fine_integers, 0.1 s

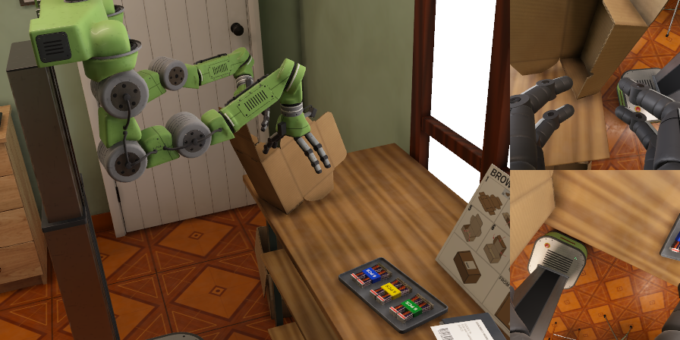R 524 -119 1033, 2 1 -100, 48 -88 0, 126, tips 19 -99 128, 18 99 131, -18 99 131, -18 -99 131. L 501 242 999, -9 -74 -67, -99 12 0, 49, tips 19 33 146, 18 -32 146, -18 -33 147, -18 33 146. Base. Camera 39 -1624 1842, 21 86 -46, 96 -28 -8
52373,-11873,103259,-30388,-7687,-303,12610,1866,-9894,12833,1842,9925,13060,-1842,9918,13065,-1842,-9906,13073,50071,24209,99883,16044,-18089,7144,4947,1851,3314,14648,1842,-3233,14643,-1842,-3264,14663,-1842,3291,14631,0,0,0

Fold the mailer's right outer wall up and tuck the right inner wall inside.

52074,-10133,103499,-30869,-5552,-293,12610,1866,-9908,12819,1842,9959,12962,-1842,9957,13020,-1842,-9990,13001,50049,24202,99900,16043,-18088,7145,4978,1851,3311,14653,1842,-3311,14643,-1842,-3360,14646,-1842,3342,14631,5,-4,0
